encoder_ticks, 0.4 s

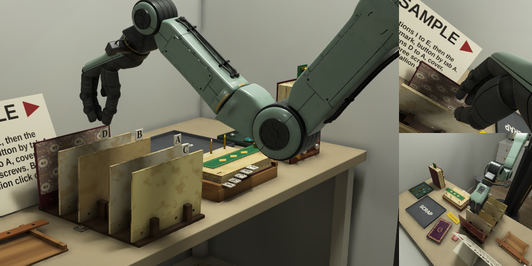R joints -47 31 97 -6 -86 7, 549 494 206, 7 6 -100, 78 61 9, 12, tips 20 39 149, 31 70 150, 8 71 150, -14 48 79. Torso joints 653. Base. Camera -849 543 535, 95 -18 -26, -18 -98 1
1518,2405,3152,1983,1066,2125,12,20,39,149,31,70,150,8,71,150,-14,48,79,653,0,0,2048

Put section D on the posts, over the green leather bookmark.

1511,2391,3155,1994,1106,2109,9,20,42,149,31,70,149,8,70,150,-14,48,80,653,0,0,2048
